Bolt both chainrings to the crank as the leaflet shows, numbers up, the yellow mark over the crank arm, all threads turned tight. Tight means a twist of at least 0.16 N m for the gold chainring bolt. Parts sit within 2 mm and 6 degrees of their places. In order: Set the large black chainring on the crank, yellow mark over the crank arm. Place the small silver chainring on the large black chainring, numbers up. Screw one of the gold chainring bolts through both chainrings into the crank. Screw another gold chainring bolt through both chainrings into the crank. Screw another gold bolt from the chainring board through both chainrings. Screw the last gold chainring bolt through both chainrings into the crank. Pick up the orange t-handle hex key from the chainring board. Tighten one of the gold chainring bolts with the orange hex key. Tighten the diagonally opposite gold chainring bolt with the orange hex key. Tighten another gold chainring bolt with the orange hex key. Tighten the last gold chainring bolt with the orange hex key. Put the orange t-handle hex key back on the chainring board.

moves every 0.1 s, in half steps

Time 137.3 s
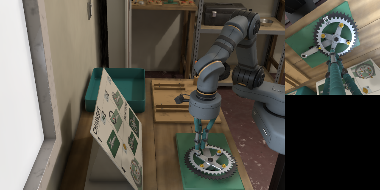C530 R553680479500600501525501403007e587585521

hold
hold
hold
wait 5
R500502500
R500504500
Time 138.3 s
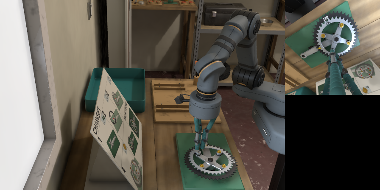C530 R553680479500600501525501403007e587585521

R500506500
R500506498
R500508498
R500508500
R500510502
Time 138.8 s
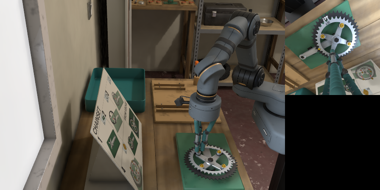C530 R553682479500600501525501403007e587585520

R500510502
hold
R500500500
hold
hold
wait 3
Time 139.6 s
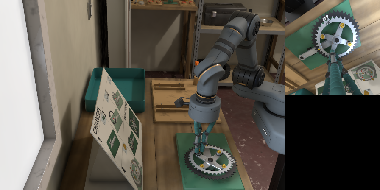C530 R553683479500600501525501403007e586586520

R500500500500536500500
R500500500500572500500
R500500500500592500500
R500500500500600500500
R500500500500604500500
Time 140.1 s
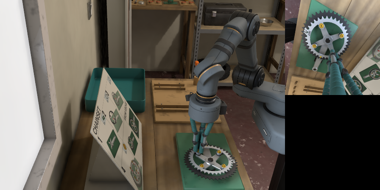C530 R553683479500600501453501412007e586585520

R500500500500604500500
R500500500500604500500
R500500500498604500500
R500500500498604500500
R500500500500604500500e503506505
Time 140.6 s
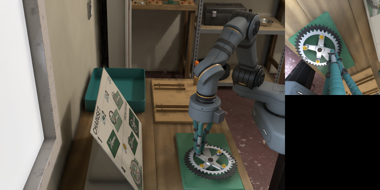C530 R553683479500600500401500490007e587585520

R500500500500604498500
R500500500498606500500
R500500500498606500500
R500500500498604500500
R500500500498604498500
